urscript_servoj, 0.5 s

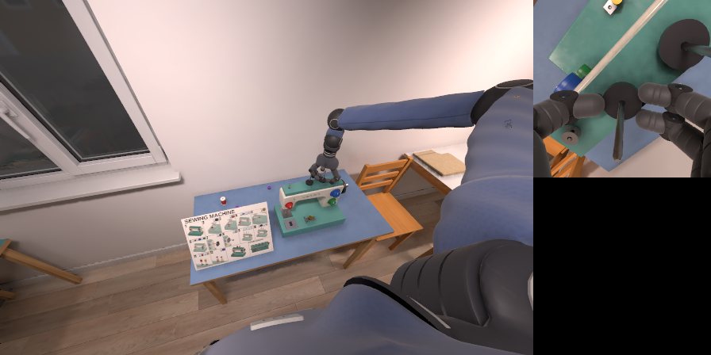R joints 100 66 -122 100 -68 -1 89, 676 -566 1027, -1 -3 -100, 82 57 -3, 31, tips 0 -29 159, 15 25 160, -15 25 160. Torso joints 925. Base. Head -20 45. Camera 133 -38 1743, 66 -24 -71, -34 -94 0
servoj([1.7499, 1.1448, -2.1322, 1.7499, -1.1949, -0.0222, 1.5531])
rq_move(202)
set_thumb([0.000, -0.029, 0.159])
set_index([0.015, 0.025, 0.160])
set_middle([-0.015, 0.025, 0.160])
set_torso([0.925])
set_base([0.000, 0.000, 0.0000])
set_head([-0.3494, 0.7844])

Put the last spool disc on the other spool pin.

servoj([1.7506, 1.1455, -2.1298, 1.7500, -1.1954, -0.0221, 1.5527])
rq_move(197)
set_thumb([0.000, -0.031, 0.159])
set_index([0.015, 0.027, 0.160])
set_middle([-0.015, 0.027, 0.160])
set_base([0.000, 0.000, 0.0002])
